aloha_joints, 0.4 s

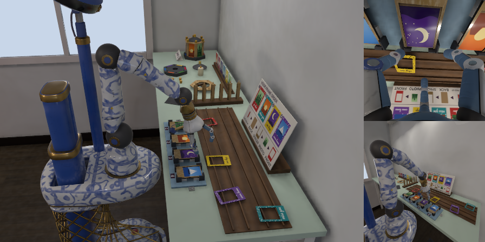R joints 20 -8 19 136 8 34 -71, 413 20 68, 30 1 -95, 42 90 14, 88, tips 0 -52 146, 45 26 147, -45 26 147. Torso joints 440. Base. Camera 206 -1128 895, 9 85 -52, 99 -11 0
[0.348, -0.143, 0.323, 2.371, 0.136, 0.598, -1.233, 0.62, 0.000, -0.052, 0.146, 0.045, 0.026, 0.147, -0.045, 0.026, 0.147, 0.440, 0.000, 0.000, 0.000]

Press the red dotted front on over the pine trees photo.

[0.225, 0.015, 0.566, 2.211, -0.123, 0.600, -0.725, 0.62, 0.000, -0.052, 0.146, 0.045, 0.026, 0.147, -0.045, 0.026, 0.147, 0.440, 0.000, 0.000, 0.000]
